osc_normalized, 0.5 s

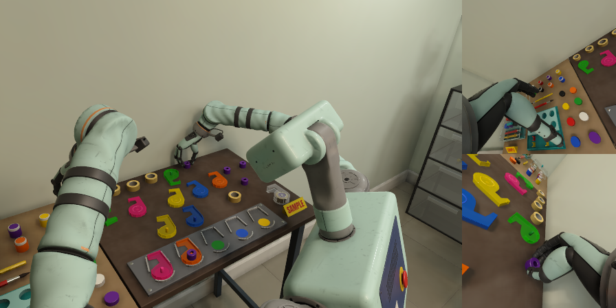R 711 -349 20, 0 0 -100, 71 71 0, 17, tips 13 23 104, 18 53 105, 3 52 105. L 576 203 254, 0 0 -100, -100 0 0, 81, tips 13 10 103, 18 -89 104, 3 -90 105. Base. Camera 88 579 689, 38 -78 -49, -88 -47 6

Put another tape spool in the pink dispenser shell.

[-0.015, 0.028, 0.211, 0.000, 0.000, 0.000, 0.95, 0.000, 0.000, 0.000, 0.000, 0.000, 0.000, 0.000, 0.000, 0.000, 0.000, 0.000, 0.000, 0.000, 0.000, 0.000, -1.00, 0.000, 0.000, 0.000, 0.000, 0.000, 0.000, 0.000, 0.000, 0.000, 0.000, 0.000, 0.000]
